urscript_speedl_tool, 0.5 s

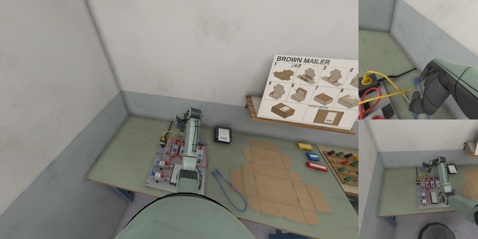R 3 720 622, -11 99 -3, -30 0 96, 21, tips 22 28 129, 22 84 131, 8 53 89, -14 48 80. Base. Head 7 46. Camera 835, 0 72 70, 100 0 0

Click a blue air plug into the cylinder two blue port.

speedl(in_tool([0.073, 0.115, 0.127, 0.00, 0.43, 0.03]), a=5)
rq_move(207)
set_thumb([0.000, 0.000, 0.000])
set_index([0.000, 0.000, 0.000])
set_middle([0.000, 0.000, 0.000])
set_ring([0.000, 0.000, 0.000])
set_base([0.000, 0.000, 0.000])
set_head([0.00, 0.00])
